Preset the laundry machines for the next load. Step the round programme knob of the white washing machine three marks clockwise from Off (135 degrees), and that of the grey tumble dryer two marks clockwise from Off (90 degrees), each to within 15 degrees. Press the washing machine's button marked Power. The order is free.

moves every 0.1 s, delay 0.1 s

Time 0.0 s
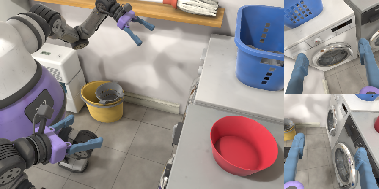C545 R462627342554548569577504437100e389666286 L506628465578550464452512413100e415658513

hold
R502502502500501497500 L503503501498499500500
R504505504500503492500 L508509501494498500500
R507509507500505488500 L513514502491498500500
R509511509501506485500 L517517503489497500500
R510513509501506484500 L518519504488496500500
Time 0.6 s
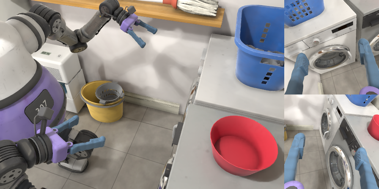C545 R465630344564540566574493433100e384670290 L510632465579546461454503411100e413661510

R510513507501506483500 L518519504487496501500
R510513507501506483500 L518518503487496501500
R511514507501507483500 L518518503487496500500
R511515505502507483500 L518519503487496500500
R511515504502506483500 L517518503487496500500
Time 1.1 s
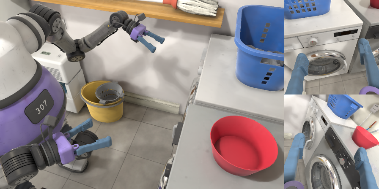C545 R471637348580514558560474424100e367680304 L521643467582537456461480410100e411669500

R512517502503506483500 L517518503488496500500
R512519501504507483500 L518518503488496500500
R512519499504507486500 L518518503487496500500
R511518497504506489500e496494481 L517518503487496500500
R509516495503504492500e501493478 L518518503488496500500
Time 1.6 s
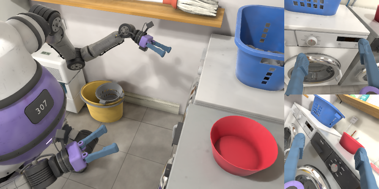C545 R477647349587486548541464416100e355681309 L530653469586525455467458415100e412675491

R507513494502503495500e502497489 L518519503488495501500
R510515492503504498500e501504514 L518519503488495500500
R513522489505505500500e500511539 L518519503488496500500
R514527486507505504500e502508528 L519520503487496500500
R515529484507504510500e506498489 L520521503487495500500
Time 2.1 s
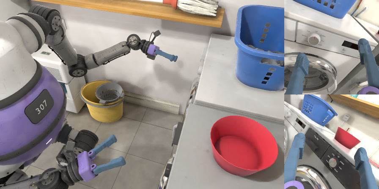C545 R484659344590479538532471410100e355683314 L542665471589513457474437427100e417680479

R514522488506502512500e512487455 L519519502489496500500
R508515492504501510500e515478438 L517517502491497500500
R503510493501501506500e511479450 L511512502494497500500
R500505495500501502500e505489476 L504505501
Re501497494
